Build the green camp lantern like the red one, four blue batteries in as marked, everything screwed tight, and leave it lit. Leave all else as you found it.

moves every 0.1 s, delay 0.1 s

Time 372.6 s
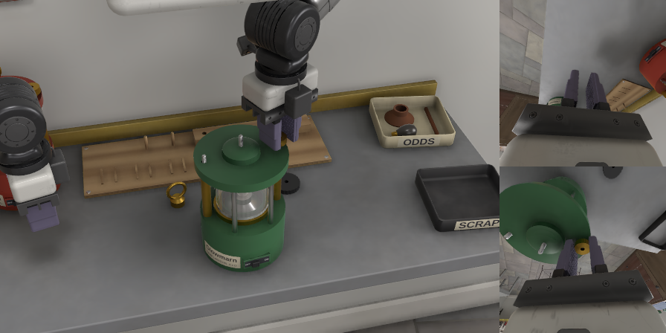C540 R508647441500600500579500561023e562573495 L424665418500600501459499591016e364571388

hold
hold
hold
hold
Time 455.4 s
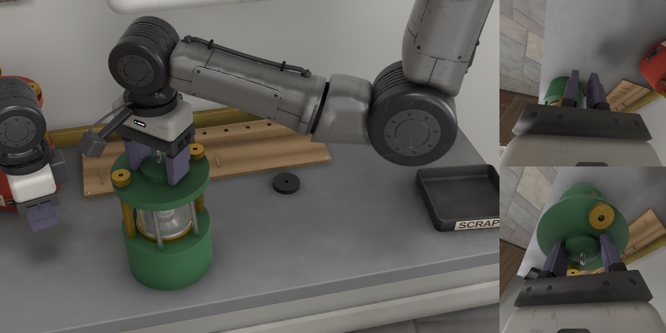C540 R466649427500600500414500550054e545613410 L424665418500600501459499591016e364571388

hold
hold
R499500500500500500490
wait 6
R499498500
R499496500
R499493500
R499491500
hold
hold
hold
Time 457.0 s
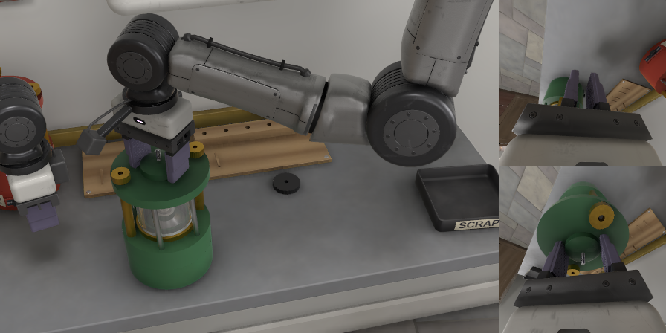C540 R466648427500600500414500550054e545613410 L424664418500600501459499591016e364571388

hold
R502495501500494500500
R504495502500486500500
R507495503500477500500
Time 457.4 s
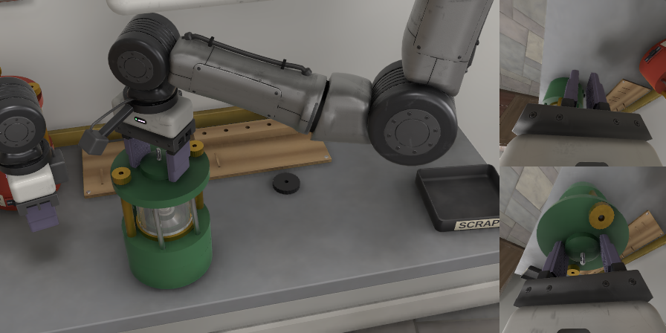C540 R467648427500600500409500542054e546613412 L424665418500600501459499591016e364571388

R509491503501470500500e512502527
R511491504501466500500e514501532
R511493505500464500500e514500533
R511496504500464500500e513499532
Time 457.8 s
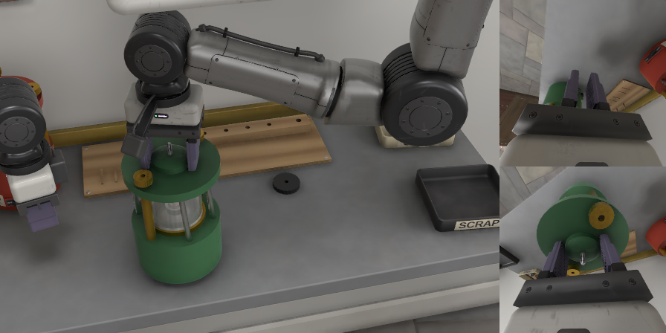C540 R471647429500600500400500494054e552614425 L424665418500600501459499591016e364571388

R511496503501464500500e512497532
R511496504501464500500e511495532
R511496505500464500500e510494532
R512496505500464500500e509493532
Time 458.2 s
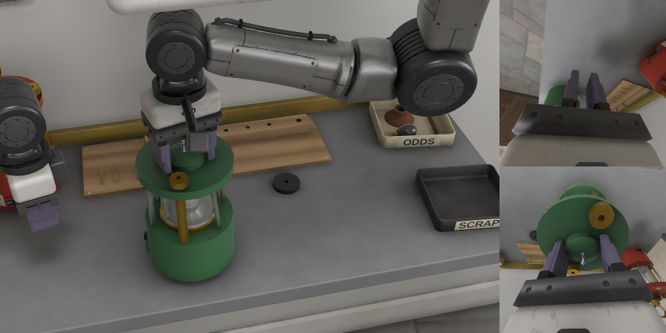C540 R476647430500600499418499443054e557612438 L424665418500600501459499591016e364571388

R512495504501463500500e508492531
R511495504501463500500e507490531
R511496504501464500500e506489531
R511496504500464500500e505488530
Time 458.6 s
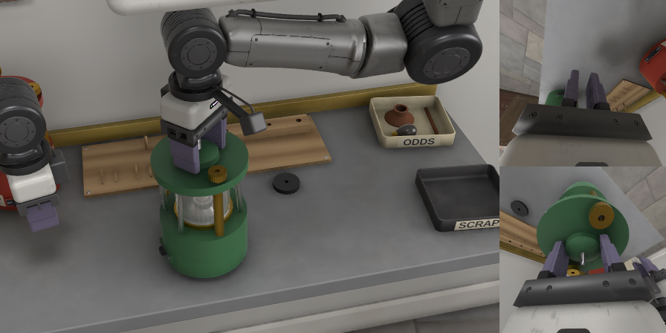C540 R481647431499600500459500409054e560608451 L424665418500600501459499591016e364571388

R512496504500464500500e505487529
R511496504500464500500e503486529
R511496504501464500500e503485528
R511496504501464500500e501484527
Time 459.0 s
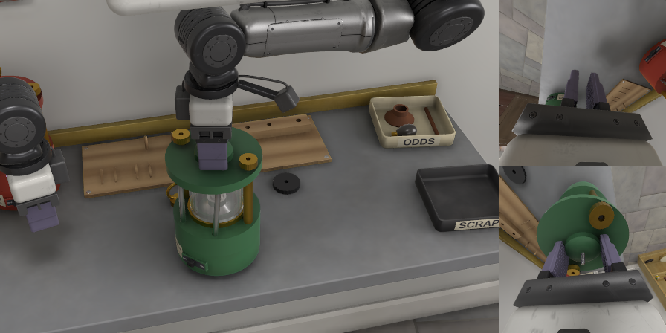C540 R486647433500600500513500401054e562602463 L424665418500600501459499591016e364571388

R511496503500464500500e501483527
R512496504500464500500e500483526
R512496504500464500500e499482525
R511496504501466500500e498483522
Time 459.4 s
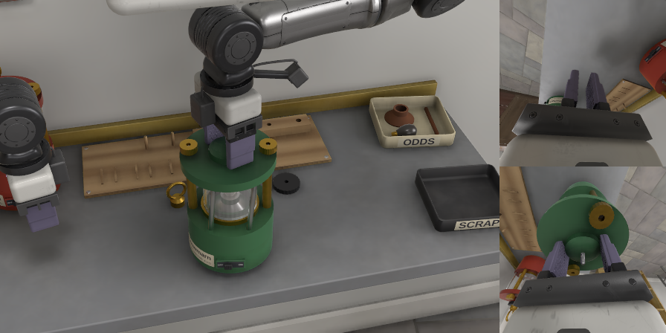C540 R491647434500600499562500422054e562595474 L424665418500600501459499591016e364571388

R509496504501470500500e497484519
R507496503500478500500e497488515
R504496502500485500500e498491510
R502497501500492500500e498496505
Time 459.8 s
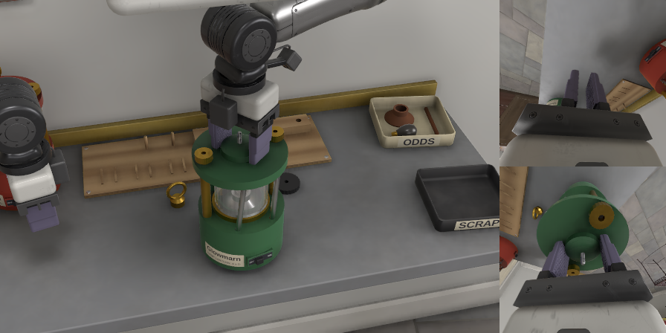C540 R494647435500600500585500448054e562590480 L424665418500600501459499591016e364571388

R500498500
R500499500
R500499500
R500499500
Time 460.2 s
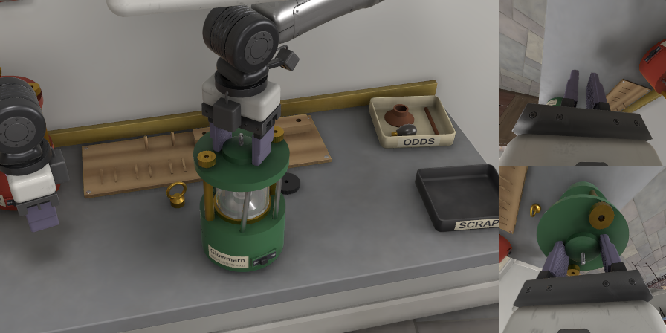C540 R495648435500600500587500450054e562590481 L424665418500600501459499591016e364571388

R500499500
hold
hold
hold
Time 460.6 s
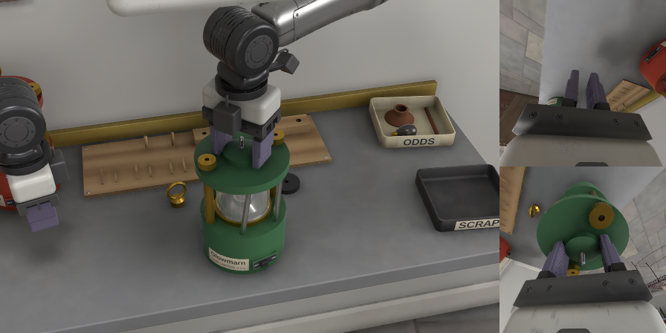C540 R495649435500600500586500450054e562590480 L424665418500600501459499591016e364571388

hold
R499497500
R499499500
hold
R500498501
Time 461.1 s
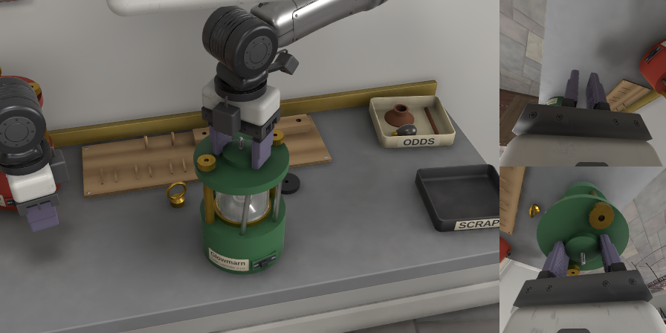C540 R494649435500600500586500450054e562590480 L424665418500600501459499591016e364571388

hold
hold
R500501501500500500512
hold
R500500501
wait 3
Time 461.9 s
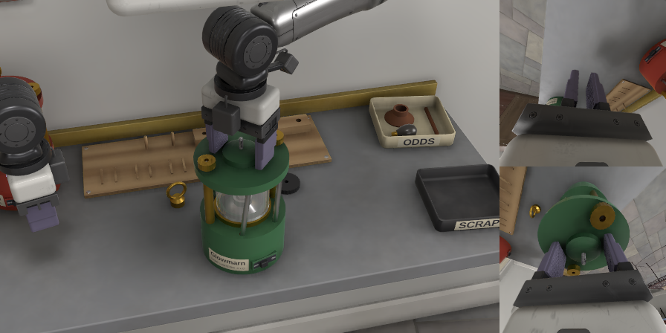C540 R494649435500600500586500450066e562590480 L424665418500600501459499591016e364571388

hold
hold
R501487500
R502473502
R507464513500497500500
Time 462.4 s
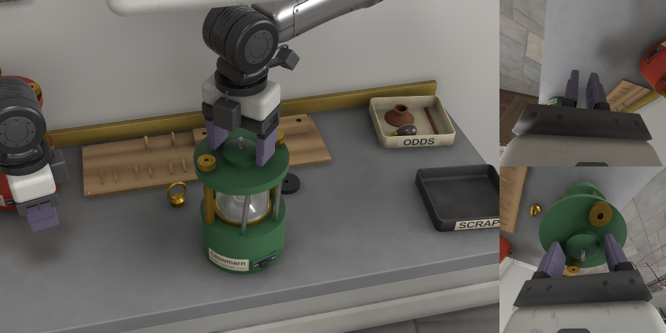C540 R495644436500600500587500450066e562589482 L424665418500600501459499591016e364571388

R514465527500494500500
R521485539500492500500
R524510545500491500500
R523532542500491499500
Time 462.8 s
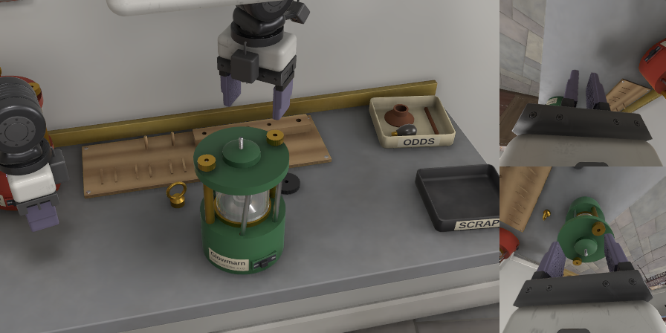C540 R503638450500600500591500459066e573578490 L424665418500600501459499591016e364571388

R519543536500490500500
R515550529500490500500e511497499
R514553525500490500500
R511555521500490500500
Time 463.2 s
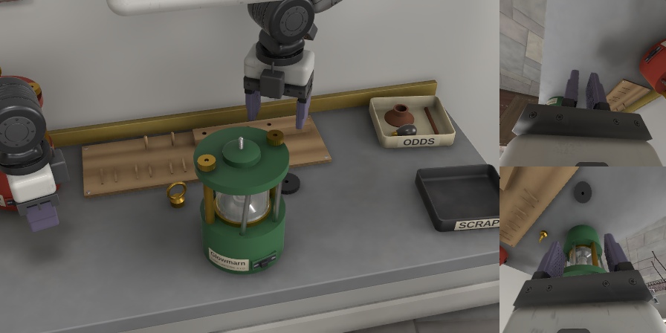C540 R510658464500600499596500473066e578576490 L424665418500600501459499591016e364571388

R509557516500491500500
R507558512500492500500
R505556509501493501500
R503545506501496501500
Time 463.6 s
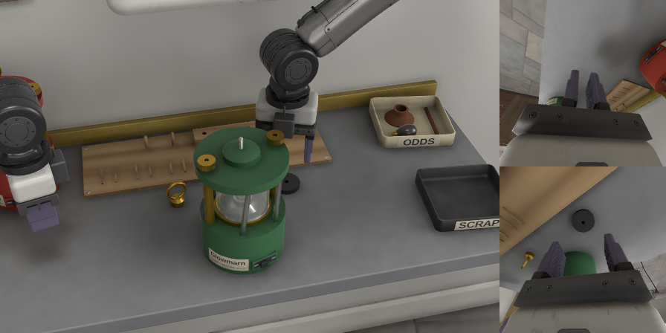C540 R513683469500600499599500485066e574584485 L424665418500600501459499591016e364571388

R501532502500498500500
R500516501
R500505500
hold
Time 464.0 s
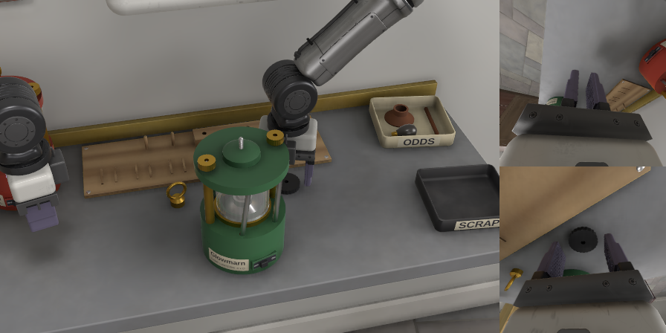C540 R514692470500600499599500487066e570588482 L424665418500600501459499591016e364571388

hold
hold
hold
R500509500
R500516500501501500477
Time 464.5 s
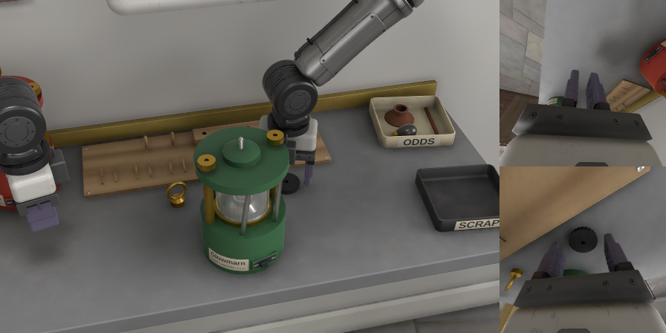C540 R514693470500600500599500487066e570588481 L424665418500600501459499591016e364571388

R500512499
R501504500500500500500
hold
hold
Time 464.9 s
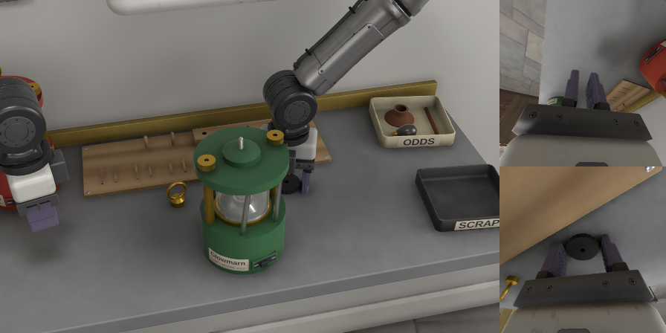C540 R514696470500600500599500487047e568590480 L424665418500600501459499591016e364571388

hold
R499500500500500500493
hold
R500500500
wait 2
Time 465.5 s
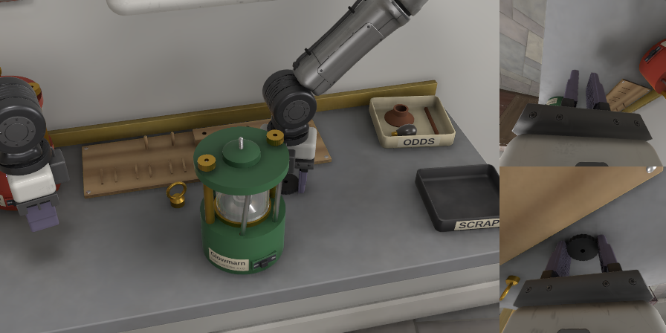C540 R514696470500600500599500487046e568590480 L424665418500600501459499591016e364571388

R500487500
R498473500500499500500e508485514
R492458501500495500500
R484448499500491500500
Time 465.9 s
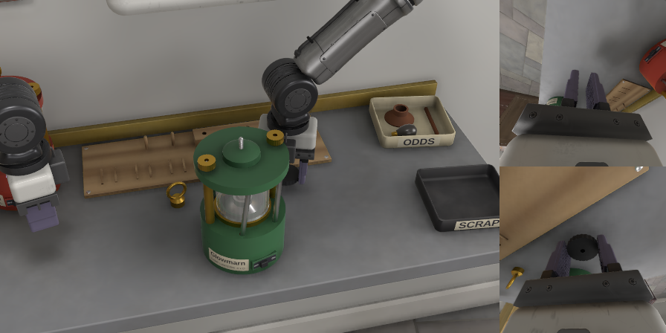C540 R512686470500600500599500490046e571585485 L424665418500600501459499591016e364571388

R477443496500488500500
R474444494500487500500
R472445491499486499500
R472446487499485499500
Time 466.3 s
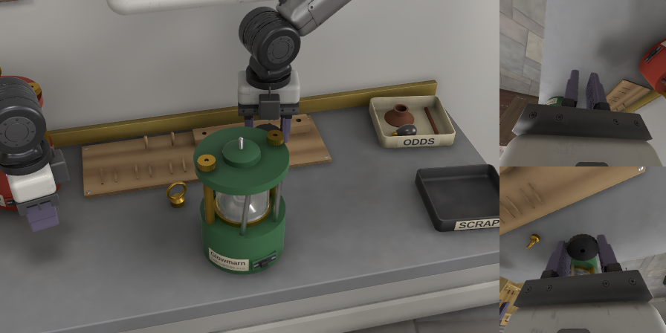C540 R502662468500600500600500508046e567574494 L424665418500600501459499591016e364571388

R472448481500484500500
R475450474500484500500e468479514
R480453465500484499500e466483510
R486458459500485499500e467490504
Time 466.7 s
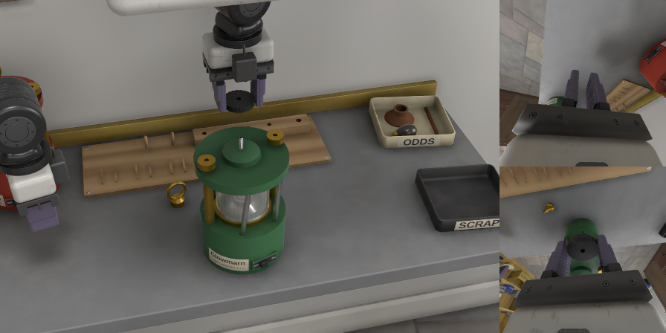C540 R491640457500600500595500531046e555565500 L424665418500600501459499591016e364571388

R498469451499486500500e472500496
R508482448499488500500e477508492
R512501459500491500500
R510517475500494500500
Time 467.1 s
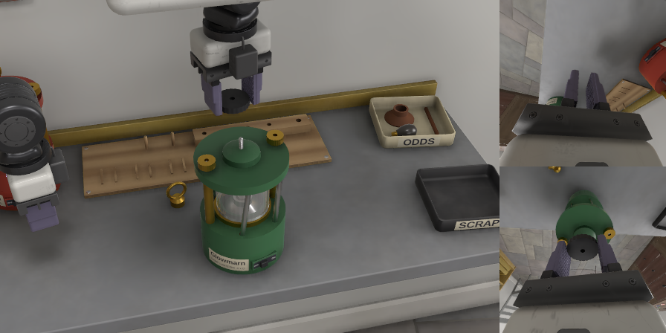C540 R493632438500600500588500547046e545568497 L424665418500600501459499591016e364571388

R506521489
R502517497
R500510501
hold
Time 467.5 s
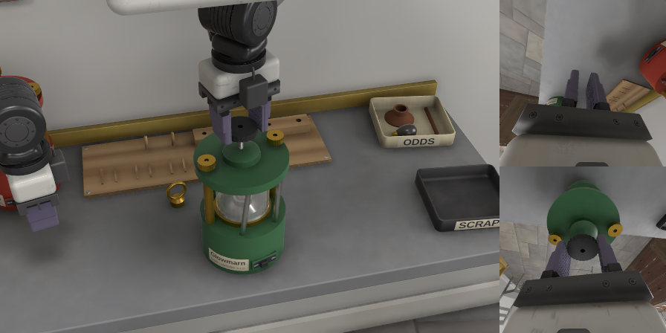C540 R494639435500600500587500549046e545572495 L424665418500600501459499591016e364571388

hold
hold
R501503500
R501507500
R501508500
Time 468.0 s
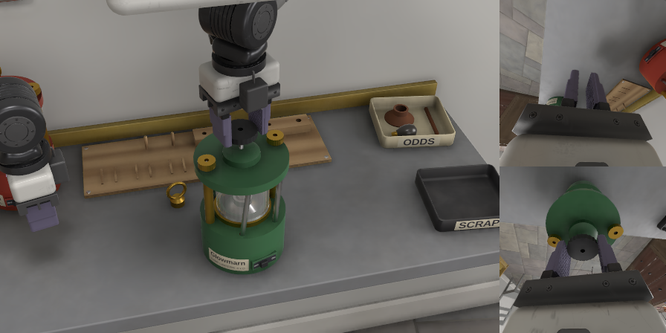C540 R494641435500600500587500549046e545573495 L424665418500600501459499591016e364571388

R500507500
hold
hold
hold
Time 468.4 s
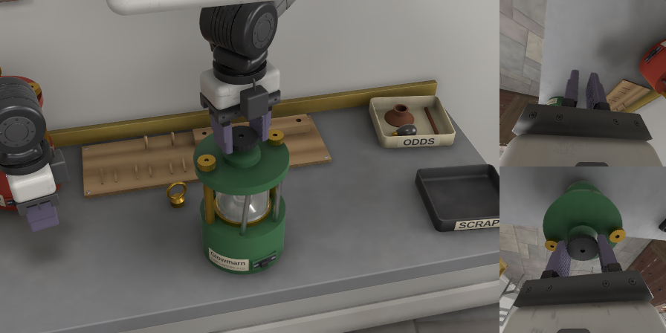C540 R494643435500600500587500549046e546573494 L424665418500600501459499591016e364571388

R500507500
R500513500
R500511500
hold
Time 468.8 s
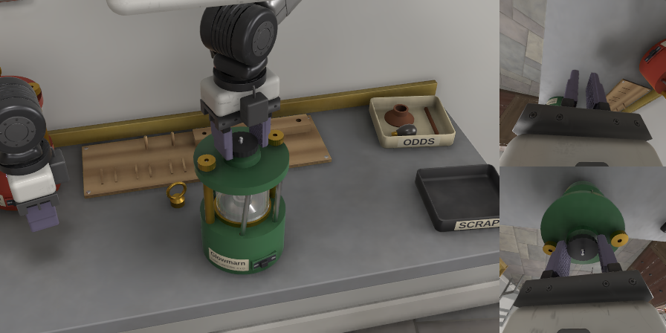C540 R494646435500600500587500549046e546575493 L424665418500600501459499591016e364571388

hold
R500500500
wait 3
R500500500500500500510
R500500500500500500509
hold
hold
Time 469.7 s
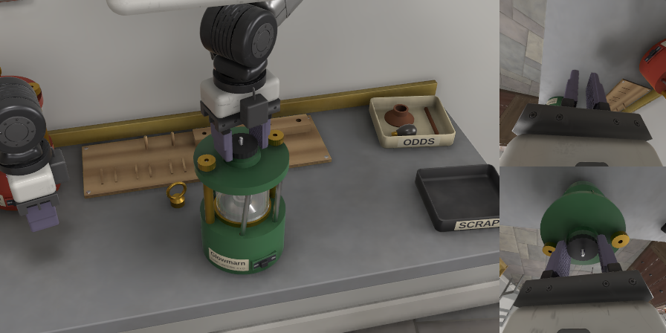C540 R494646435500600500587500549055e546575493 L424665418500600501459499591016e364571388

hold
hold
R500485500 L511502511500508500537
R503472504500502500500 L524504524500518500500
R517472520500509500500 L537505537500530500500
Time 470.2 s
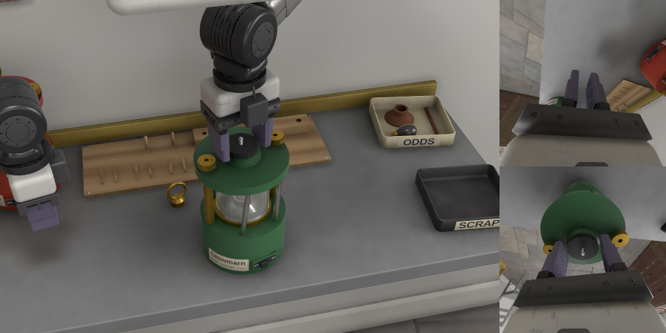C540 R494642435500600500587500549055e546572495 L427665420500600501467499594016e367575392

R533483534500516500500 L542505542500539500500
R545496537500521500500 L545505544500545500500
R551507534500524500500 L543504542500547501500
R555515527500526500500 L542504541500547501500
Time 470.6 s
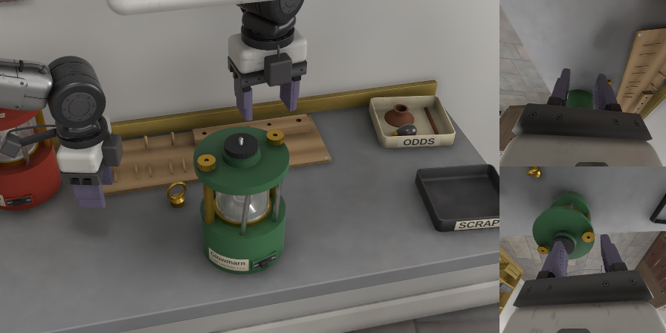C540 R509636448500600500596500526055e571565499 L445667438501600501524499597050e378586412

R558519521500528500500 L542507542500546500500
R559522513500528500500 L541516541500544500500e539507557
R558524506500528500500 L536524536500539500500
R557526500500528500500 L523529522500525500500
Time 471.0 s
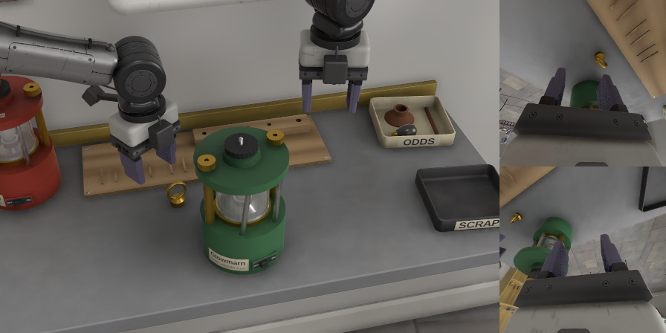C540 R533645455500600500599500486055e602564488 L462672455500600500579500562053e395589435

R556529494500527500500 L509529508500512500500
R553532487500524500500 L500519499
R548532483500521500500 L498507499
R537527484500516500500
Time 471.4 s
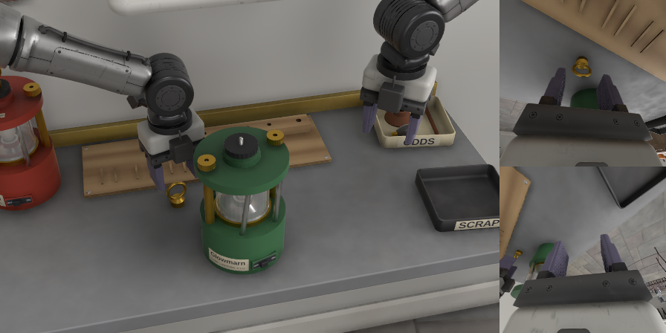C540 R557657452500600500587500450055e621564472 L466682459500600500588500547053e401592437

R525521487500511500500
R512512493
hold
hold
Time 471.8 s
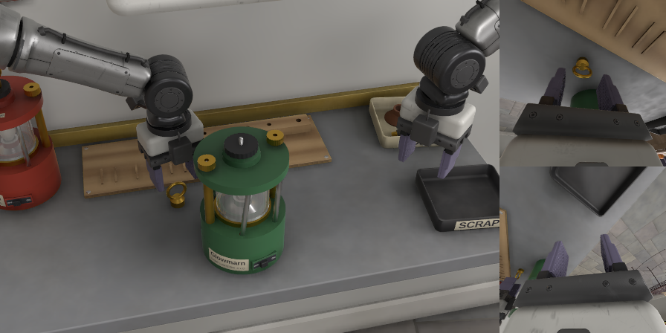C540 R566665447500600500579500439055e624565467 L466682459500600500588500548053e400592437

hold
hold
hold
L500511500500502500500
L500522499499504500500
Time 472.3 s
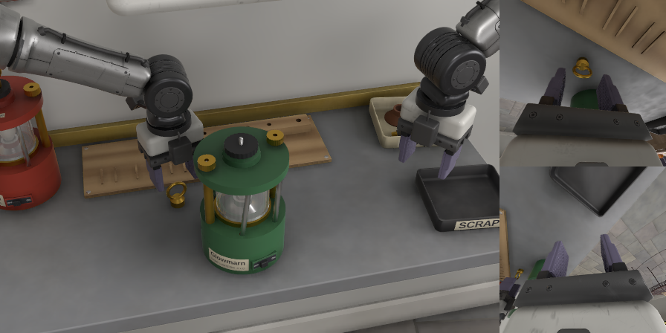C540 R566665447500600500579500439055e624565467 L466682459500600500588500548053e401592437

L501526499
L501522500
L500513500
hold
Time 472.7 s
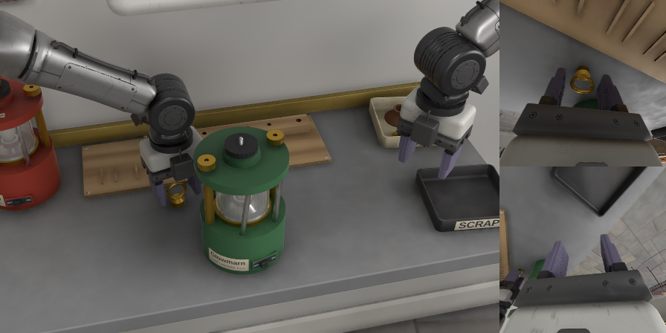C540 R566665447500600500579500439055e624565467 L466692459500600499589500545053e406595436

R500500500
L500500500501500500479
hold
hold
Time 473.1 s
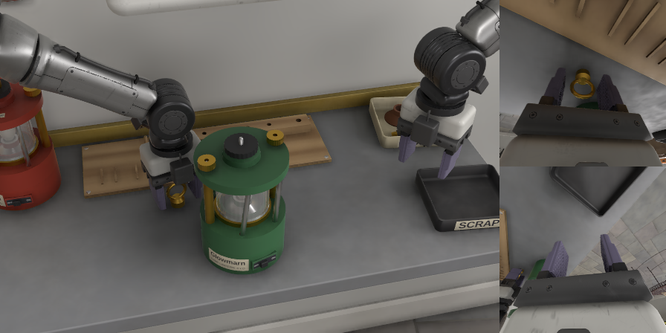C540 R566665447500600500579500439055e624565467 L466693459500600500589500545053e406596436

hold
hold
hold
L500500500500500500493
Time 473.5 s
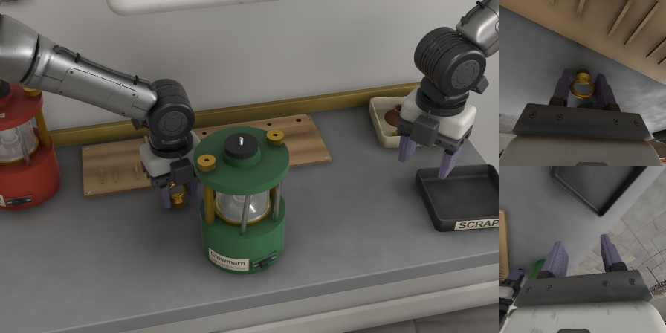C540 R566665447500600500579500439055e624565467 L466693459500600500589500545036e406596436

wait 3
L500487500
L501472501500501500500
L506457506500504500500
L512448509499507500500
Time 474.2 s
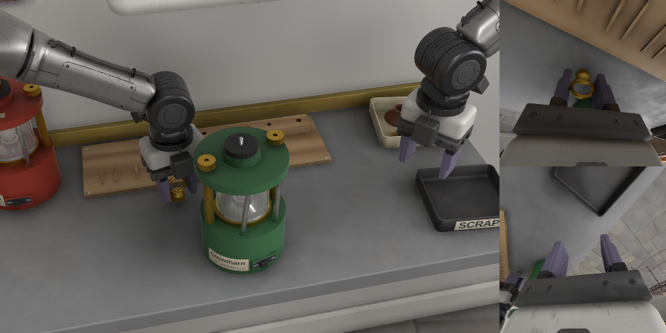C540 R566665447500600500579500439055e624565467 L466685459500600500590500544036e401592438

L519443509499509500500
L523443507500511500500
L527444503500512500500
L530446498500512500500
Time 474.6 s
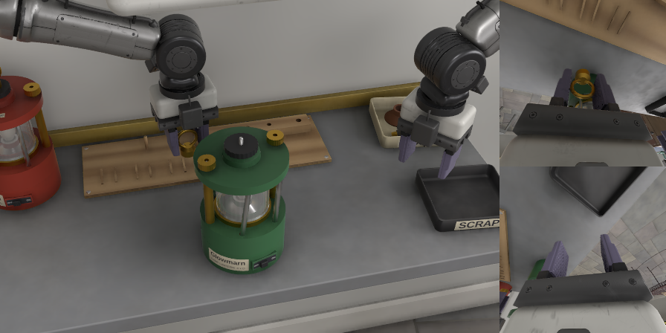C540 R566665447500600500579500439055e624565467 L475661462501600500595499531036e400584447

L533448492500513500500
L534451485500513500500
L533455475499512500500
L530461466499512500500
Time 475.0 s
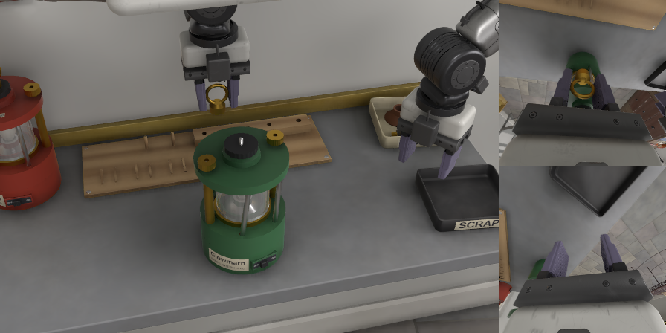C540 R566665447500600500579500439055e624565467 L489639458501600501599499512036e409581456

L520470456500511500500
L510480450500510500500
L501499460500507500500
L496516476500504500500
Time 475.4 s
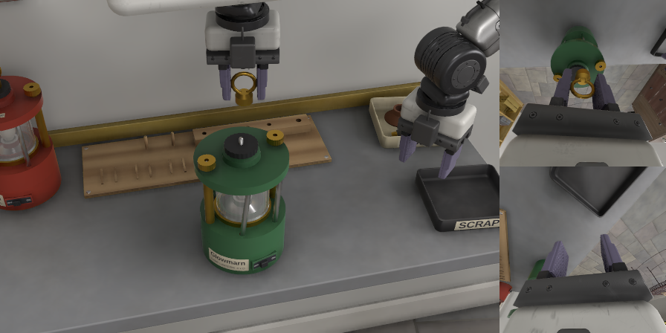C540 R566665447500600500579500439055e624565467 L496628439501600500600499497036e416584457

L495521490499502500500
L497517497
L500510500
hold
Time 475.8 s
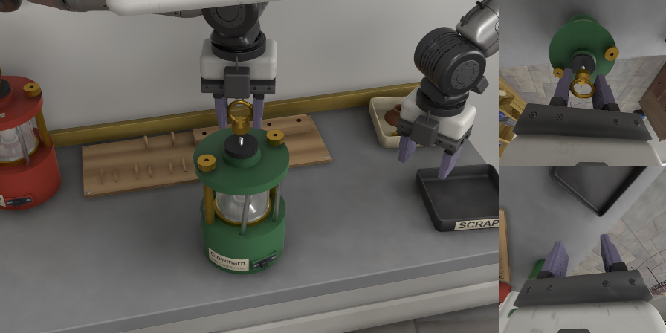C540 R566665447500600500579500439055e624565467 L494636435501600500600499494036e414586454

hold
hold
L500503500
L500506500
L500508499
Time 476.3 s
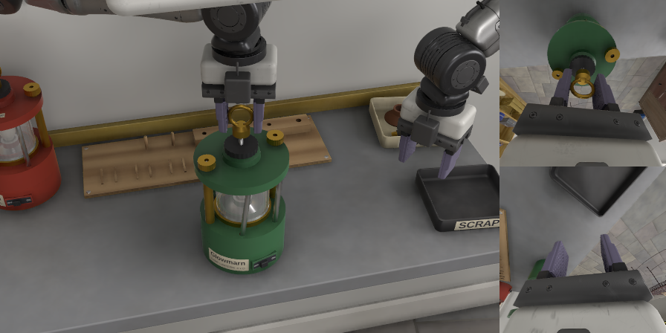C540 R566665447500600500579500439055e624565467 L494637435501600500600499494036e415586454

L500508500
L500506500
hold
hold
